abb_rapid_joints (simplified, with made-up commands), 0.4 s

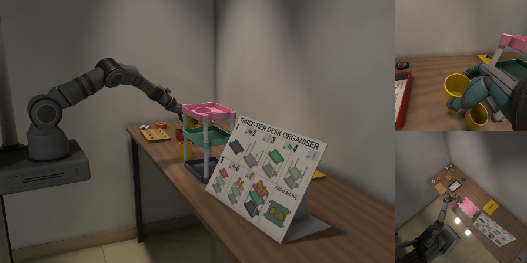R joints -2 59 37 69 87 -45 -42, 686 205 160, 43 38 -82, 67 -75 0, 50, tips 13 7 104, 18 70 105, 3 69 105. Torso joints 571. Base. Camera -29 -1384 580, 42 87 -26, 90 -43 -2
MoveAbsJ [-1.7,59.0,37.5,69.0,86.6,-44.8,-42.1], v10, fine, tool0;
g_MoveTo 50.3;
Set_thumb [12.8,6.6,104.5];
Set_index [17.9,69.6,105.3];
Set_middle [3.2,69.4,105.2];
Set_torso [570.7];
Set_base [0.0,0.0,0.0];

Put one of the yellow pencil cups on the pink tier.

MoveAbsJ [7.3,45.0,43.4,74.1,98.9,-51.6,-51.5], v300, fine, tool0;
g_MoveTo 35.4;
Set_thumb [13.0,17.7,103.8];
Set_index [17.6,62.8,104.4];
Set_middle [3.3,64.5,104.5];
